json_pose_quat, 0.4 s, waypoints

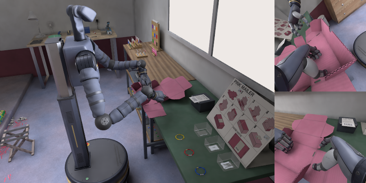R 485 -157 850, -5 62 -78, 100 9 0, 72, tips 15 4 124, 19 88 125, 7 94 126, -10 40 66, -21 39 60. L 458 59 797, 0 0 -100, -4 100 0, 52, tips 16 -12 124, 21 -82 125, 4 -77 124, -12 -80 122, -28 -82 109. Base. Camera 132 -1385 1601, 16 87 -47, 98 -21 -6
{"right": {"position": [0.485, -0.157, 0.850], "rotation": [0.243, -0.638, -0.696, -0.222], "gripper": 0.072, "thumb": [0.015, 0.004, 0.124], "index": [0.019, 0.088, 0.125], "middle": [0.007, 0.094, 0.126], "ring": [-0.010, 0.040, 0.066], "little": [-0.021, 0.039, 0.060]}, "left": {"position": [0.458, 0.059, 0.797], "rotation": [0.002, -0.020, 1.000, 0.001], "gripper": 0.052, "thumb": [0.016, -0.012, 0.124], "index": [0.021, -0.082, 0.125], "middle": [0.004, -0.077, 0.124], "ring": [-0.012, -0.080, 0.122], "little": [-0.028, -0.082, 0.109]}, "base": [0.000, 0.000, 0.000]}

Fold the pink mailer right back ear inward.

{"right": {"position": [0.488, -0.157, 0.845], "rotation": [0.244, -0.638, -0.696, -0.221], "gripper": 0.070, "index": [0.020, 0.087, 0.125], "middle": [0.008, 0.093, 0.125], "little": [-0.021, 0.039, 0.059]}, "left": {"position": [0.457, 0.061, 0.779], "rotation": [-0.002, -0.019, 1.000, 0.002], "gripper": 0.037, "thumb": [0.015, -0.024, 0.123], "index": [0.021, -0.078, 0.125], "middle": [0.004, -0.077, 0.125]}}
